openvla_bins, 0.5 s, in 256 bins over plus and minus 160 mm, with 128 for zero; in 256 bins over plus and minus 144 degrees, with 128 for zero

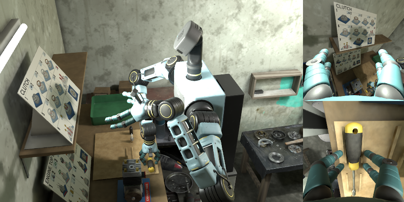R -8 336 1809, 3 84 55, -99 8 -8, 48, tips 19 -32 131, 19 32 131, -19 32 131, -19 -32 131. L -115 32 1165, -81 3 58, 40 -69 60, 112, tips 19 66 131, 19 -66 131, -19 -66 131, -19 66 131. Base. Camera 1305, -3 -83 -55

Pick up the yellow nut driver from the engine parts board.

128 128 128 128 128 128 84 128 132 128 128 124 128 128 124 128 128 132 128 128 128 128 128 128 128 255 128 128 128 128 128 128 128 128 128 128 128 128 128 128 128
